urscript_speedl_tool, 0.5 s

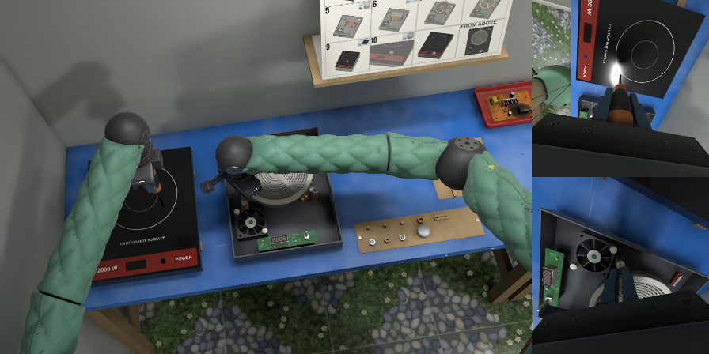R -122 1323 639, 0 100 0, -68 0 73, 8. L -322 1168 603, 0 100 0, -14 0 99, 29. Base. Camera 1415, -4 89 46, 100 5 0

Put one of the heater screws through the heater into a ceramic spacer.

speedl(in_tool([-0.001, 0.000, 0.034, 0.00, 0.00, 0.00]), a=5) # right
rq_move(242) # right
speedl(in_tool([0.001, 0.000, 0.000, 0.00, 0.00, 0.00]), a=5) # left
rq_move(255) # left
set_base([0.000, 0.000, 0.000])
